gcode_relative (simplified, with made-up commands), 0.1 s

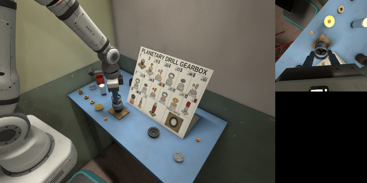R 444 -93 117, 0 0 -100, 78 62 0, 48. Base. Camera 35 -482 593, 66 42 -63, 51 -86 -3

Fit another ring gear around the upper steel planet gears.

G91 G1 X-0.1 Y-0.4 Z-4.5 A0.0 B0.0 C0.0 S43.1
